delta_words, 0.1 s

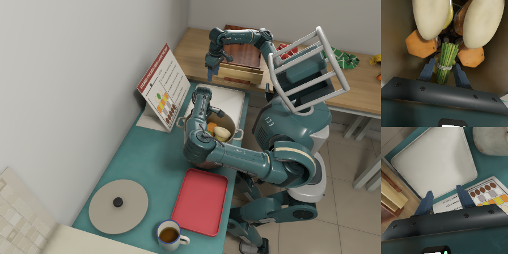R 135 749 1065, -1 100 -1, -53 -1 -85, 57. L 68 862 796, -1 100 0, -54 -1 -84, 45. Base. Camera 985, 2 73 69, 100 -3 0

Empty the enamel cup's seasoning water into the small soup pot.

L up 25 near 1 ccw 1 open 40 B500500500
